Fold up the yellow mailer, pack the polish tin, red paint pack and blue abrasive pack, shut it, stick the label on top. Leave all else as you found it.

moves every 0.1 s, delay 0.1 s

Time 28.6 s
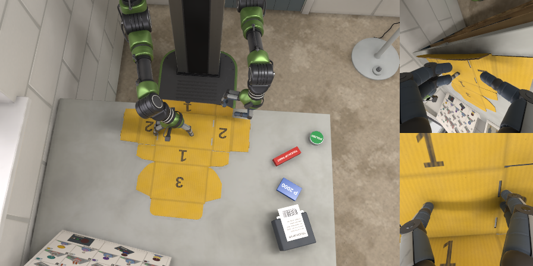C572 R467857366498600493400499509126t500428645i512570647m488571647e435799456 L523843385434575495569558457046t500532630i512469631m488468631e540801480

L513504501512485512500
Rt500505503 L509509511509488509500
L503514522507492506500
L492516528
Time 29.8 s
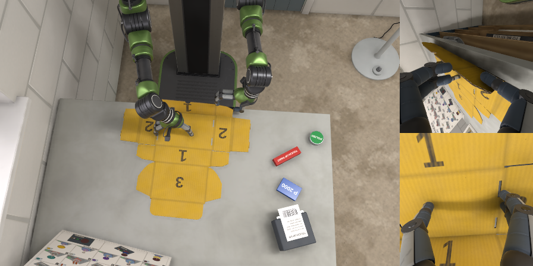C572 R467857366499600492400499508124t500429646i512567647m488572646e435799456 L513847387425566493565573478046t500532630i512469631m488468631e541802478

Rt500505502i500499501m500494502 L462490477502514494500
Rt500503501i500499500m500495501 L455494491502516493500
Ri500501500m500496502 L453498504501517492500
Rt500502501 L457503517501517492500t500499500
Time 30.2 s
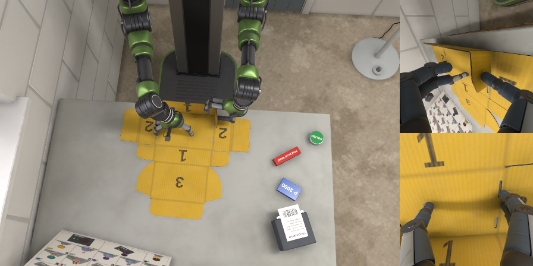C572 R467857366499600492400499508124t500428646i512568647m488572646e435799456 L501844380430571507566568469047t500533630i512469631m488468631e540802466

Rm500497502 L464507525501516493500
Rm500497501 L477507521501511496500
Rt500501501i500501500 Lt500499499
Rt500502501
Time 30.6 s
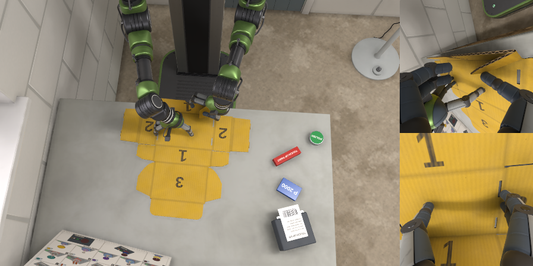C572 R467857366498600493400499508125t500428646i512569647m488572646e435799456 L490846387438576519565564459046t500532630i512469631m488468631e540802465

Rt500503501i500499500
Rt500504501m500496502
Ri500498500
hold
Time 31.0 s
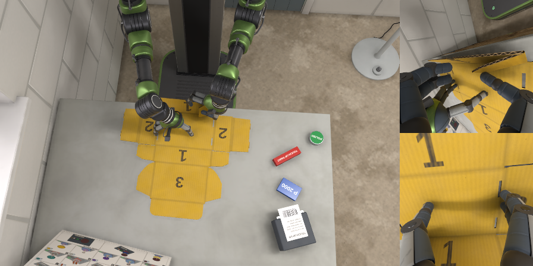C572 R467857366498600493400499508125t500428645i512569647m488572646e435799456 L490846388438576519565564459046t500532629i512469631m488468631e540802466

Rt500503501i500500501m500497501 Lt500500501
Rt500502501i500501500 L500501501
hold
hold
Rt500501501m500498501
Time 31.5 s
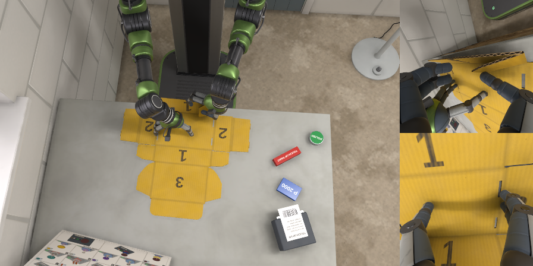C572 R467857366498600492400499508125t500428645i512568647m488572646e435799456 L490846388438576519565564459045t500531630i512469631m488468631e540802466

hold
Lt500501500
Rt500501500 L498502504500502499500
L495505511501504498500
L494507515501505498500
Ri500501500 L495506513501505498500
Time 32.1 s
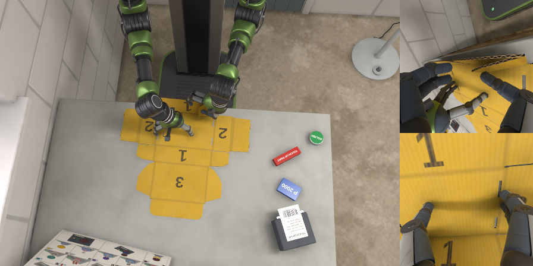C572 R467857366498600493400499508125t500428645i512569647m488572646e435799456 L489847390439577521565563457046t500532630i512469631m488468631e540802467

L499502504500501499500
L502496491499497501500
L510492479499492504500
L520489469499487506500
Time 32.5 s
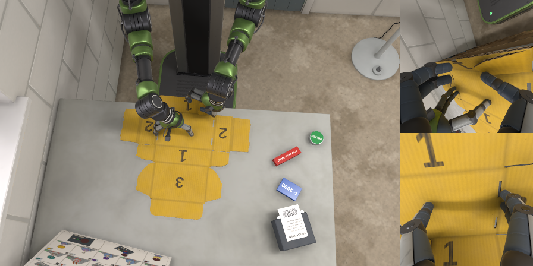C572 R467857366498600493400499508125t500428645i512569647m488572646e435799456 L489847391440577521565563457046t500532629i512469631m488468631e540802467

L532490469499484507500
L542493475499482508500
L547493479500485506500
L548489477501490503500
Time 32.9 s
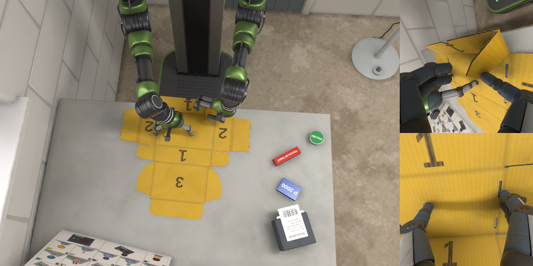C572 R467857366498600493400499508125t500428645i512569647m488572646e435799456 L500844381430571509566568468046t500532630i512469631m488468631e541802466

L542488467502493499500
L533494455504494496500
L523503445507493493500
L515509437508492492500
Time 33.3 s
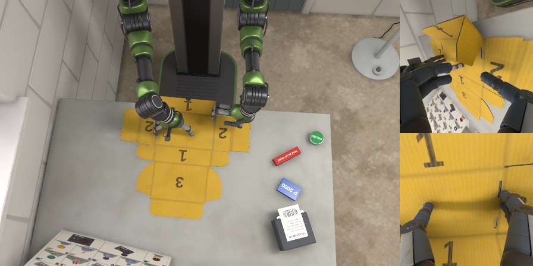C572 R467857366498600492400499508125t500428645i512569647m488572646e435799456 L514841369430571504569569476046t500532630i512469631m488468631e541800453

L510513438508491492500
L507517444507491492500
L504523456505493494500
L500529470503495495500
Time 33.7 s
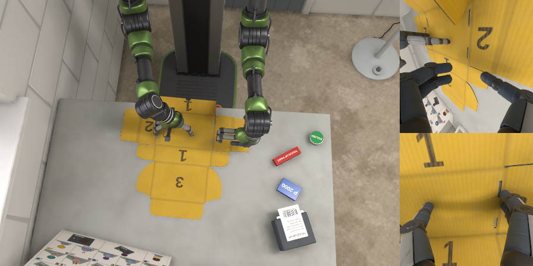C572 R467857366498600493400499508125t500428645i512569647m488572646e435799456 L518846348436577505576564490046t500532630i512469631m488469631e541794432

L498529484502497497500
L496522493
L496513498
L495507500
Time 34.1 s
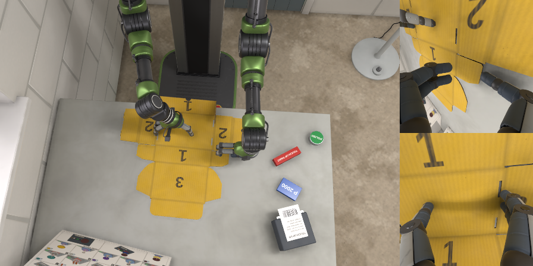C572 R467857366498600493400499508125t500428645i512569647m488572646e435799456 L517855342438579505578562494046t500532630i512469631m488469631e540791426

L494503501
L491502503
L489502504
L488501504
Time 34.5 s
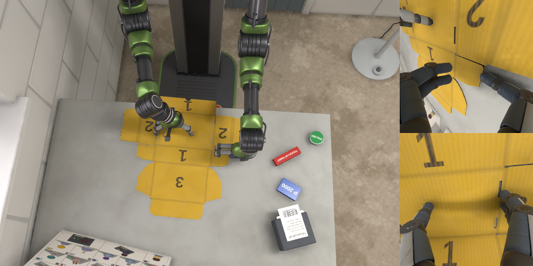C572 R467857366498600493400499508125t500428645i512569647m488572646e435799456 L516856342439579504579561494046t500532629i512469631m488468631e539791427

L488500505
L489498505t500498501
R498511503 L490494505t500496501
L490489504t500493500
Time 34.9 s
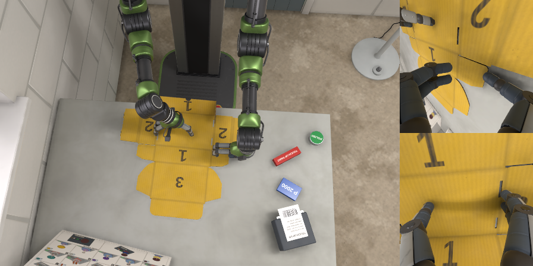C572 R467857366499600493400499508125t500429645i512570647m488573646e435799456 L514855343440580504579560494052t500538630i512469631m488468631e539792427

L488485504t500491499
L486483504t500488498
L484483504t500487498
L482485504t500486498
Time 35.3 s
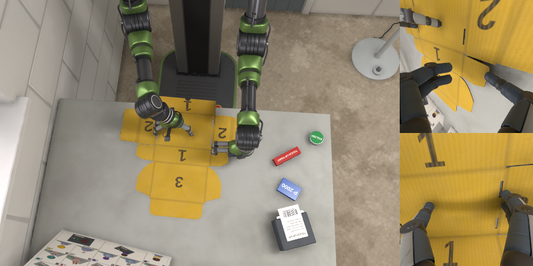C572 R466857366499600493400500508126t500429645i512571647m488574645e435799456 L513849343440580504580560494053t500539631i512469631m488469631e538792428

L479488504t500485498
L477491504t500486498
L486493502t500489499
L506495499t500497502
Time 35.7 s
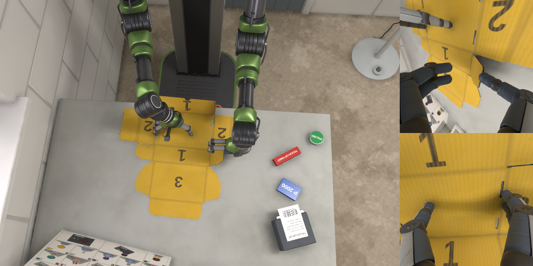C572 R466857366499600492400500508126t500429645i512572646m488574645e435799456 L508843343440580504580560494037t500523625i512469631m488468631e536792428

L524502496t500503504
L533513494t500506504
L526526495t500508502
L511535497t500508501
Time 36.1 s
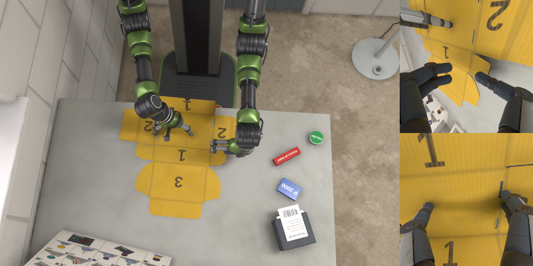C572 R466857366499600493400499508126t500428645i512570647m488573645e435799456 L515845342439579505579561494039t500525629i512469631m488469631e539791426

L494533498
L480522498498500500500
L475506498497500500500
L479489499497500500500t500501500
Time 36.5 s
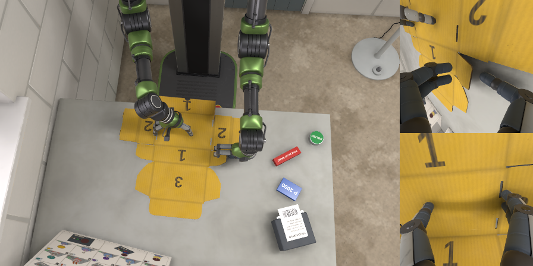C572 R466857366499600493400499508126t500428645i512571647m488574645e435799456 L513855341438579504578562494045t500531630i512469631m488469631e538791426

L481477500496500500500
L478471502496500499500
L470474503495500498500
L462481503495500496500
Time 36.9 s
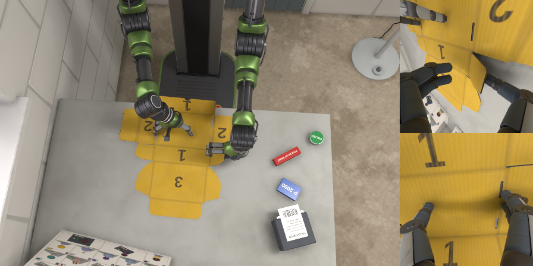C572 R466857366499600493400500508126t500428645i512571647m488574645e435799456 L506848341439579500579561491046t500533630i512469631m488469631e536792429

L458492504496500495500
L456504504497499494500
L459515503497499495500t500499499
L465523502498499495500
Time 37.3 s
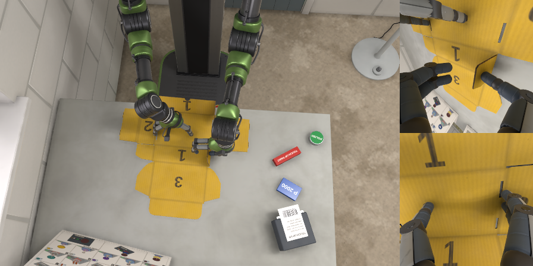C572 R466857366499600493400500508126t500428645i512571647m488574645e435799456 L492846343444583496583555489047t500533630i512469631m488469631e530792430

L474526502499500495500
L483524501500500496500t500499500
L491519501
L496512500
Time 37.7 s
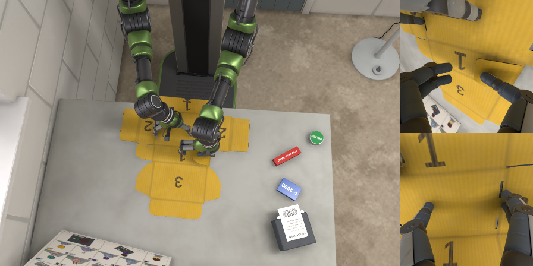C572 R466857366499600493400500508126t500428645i512571647m488574645e435799456 L483854343449586495586550488045t500532629i512469631m488469631e526791428

L500502501
L503493501500500502500t500502502
L511482500500500504500t500503503
L523472499500500506500t500503502
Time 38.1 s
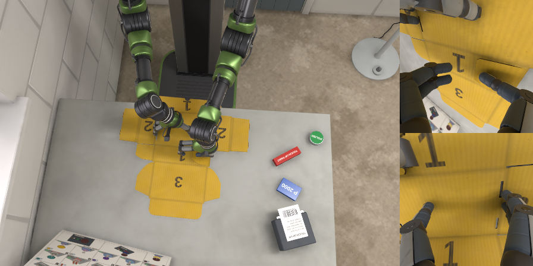C572 R466857366499600493400500508126t500428645i512571647m488574645e435799456 L484854343449586495586550488045t500531629i512469631m488469631e527791429

L535471498501501507500
L544479497503501507500
L545483498t500508509i500492509m500492509
L540481503499500499500t500513515i500485516m500485516
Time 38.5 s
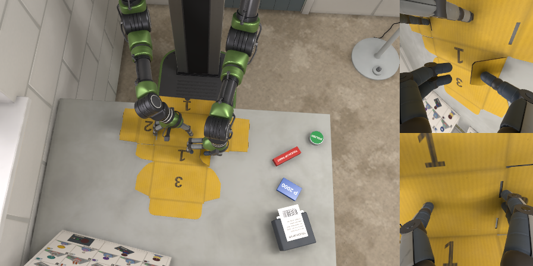C572 R466857366499600492400499508126t500428645i512571647m488574645e435799456 L495845342442582496581557489047t500533630i512469631m488468631e533793430

L534475509496499495500t500519513i500479514m500479514
L530472512493499492500t500524508i500474508m500475508
L524476510494499493500t500526503i500478503m500478503
L515485506i500484501
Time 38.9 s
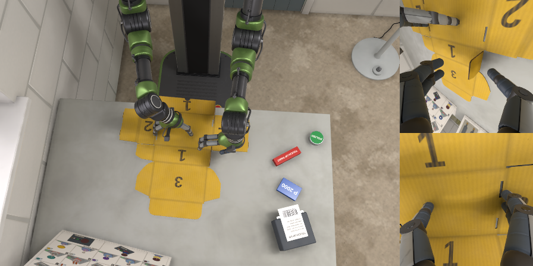C572 R466857366499600493400500508126t500428645i512571647m488574645e435799456 L507837345447584492584552487096t500557645i512443647m488443647e536795436

Lt500512499i500489499m500489499
Lt500505499
hold
Lt500501500m500498500
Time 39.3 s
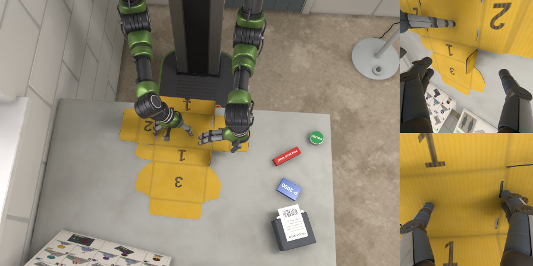C572 R466857366499600493400500508126t500428645i512571647m488574645e435799456 L510834346449585490586550486126t500573645i512429647m488429646e536796437

R500507503i500499500 L499500501499494503500
R500500502500500501500t500499501i500501500m500498502 L498501504496482509500
R500490502t500498500m500499501 L497501507493471515500
R501478502t500498500i500502500 L496501510492465518500
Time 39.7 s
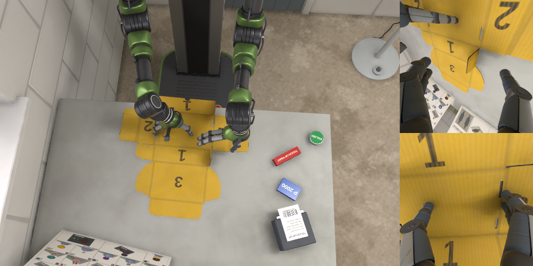C572 R466856366499600493400499509126t500428646i512571647m488573646e435799457 L509834346445580478583556498126t500573645i512428646m488427646e537798442

R498470502494495502500t500509500i500491500m500490500 L496499510492463519500
R491471504485485505500t500512500i500488500m500487500 L495499511493463519500
R484478506477477508500t500511500i500489500m500488500 L495499510495463520500
R481482506473472510500t500510500i500489500m500488500 L494500509497464521500
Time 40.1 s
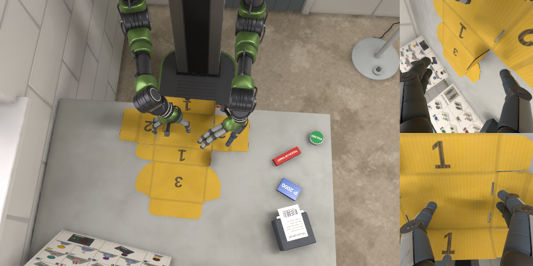C572 R464847366496598479400495495106t500438646i512561647m488561647e434800462 L508834348445565447563574525126t500573645i512428646m488428646e539801458

R480483506472471511500t500511500i500489500m500488500 L494500508500464522500
R479483505472470512500t500511500i500489500m500488500 L494500507501465523500
R478483505472470513500t500511500i500489500m500488498 L494500507503465523500
R478482505473470515500t500511496i500489495m500488493 L494500508504465524500
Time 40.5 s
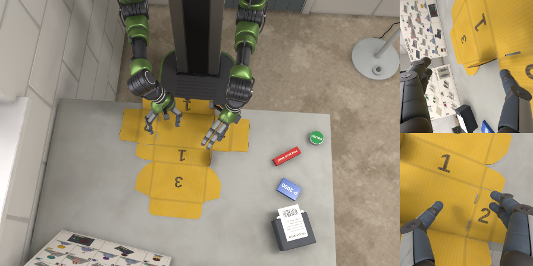C572 R457841367497584447409475466081t500450646i512549647m488547646e431802476 L506834350457552426526586545126t500573645i512428646m488428646e541802468

R478482505474470516500t500511492i500489491m500487488 L494500508506466524500
R477481504475470517500t500512486i500487485m500488486 L493500508507466524500
R476481504477470518500t500512491i500492495m500497499 L494499507508467525500
R475480504477470520500t500517495i500489498m500491498 L494499506509467525500
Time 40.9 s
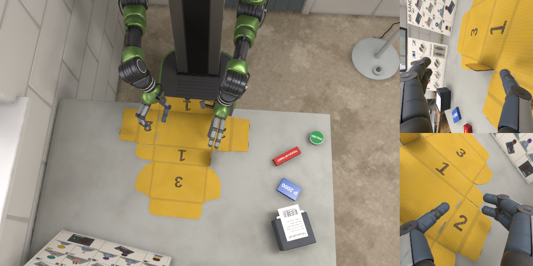C572 R449834368506565424432447449051t500465635i512534635m488533634e431802486 L504833352475548416481583553126t500573645i512428646m488428646e542802473

R476481505478469521500t500503495i500497496m500498497 L494498506510468526500
R477484506479469521500t500505498i500495497m500494496 L494498506511469526500
R479491510482468521500t500494497i500504497m500503497 L494498506512470526500
R482499514484467521500t500497498i500502497m500502498 L495498506513470526500
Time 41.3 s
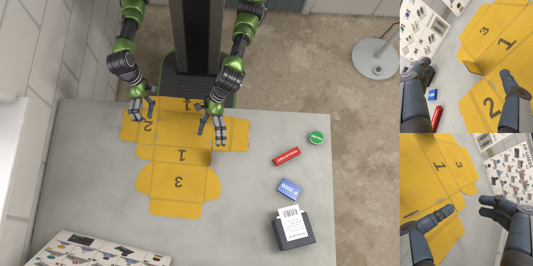C572 R441828369522548415468421447040t500471631i512529633m488529632e432801492 L502833354492554416439564547126t500573645i512428646m488428646e542802475

R486508519487466521500 L495498505514470526500
R489515523490465521500i500500498m500501499 L495498505514471527500
R490518525492464521500 L495498505515472526500
R491519525493463520500 L495499505515473526500
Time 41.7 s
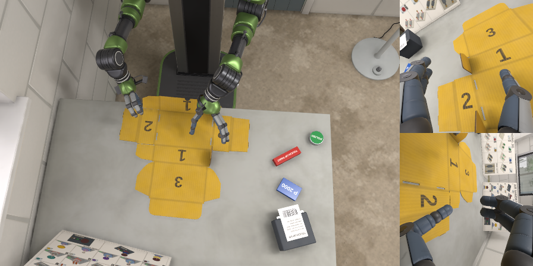C572 R437832376545545423510412454045t500468630i512531630m488531631e435801495 L501833356501566425410533529126t500573645i512428646m488428646e542802474

R491519524494462519500 L495505504515476523500
R491518523494462519500 L495516503514480518500
R491517522495461518500 L494528503513487512500
R492517522495461517500 L494540502511493506500
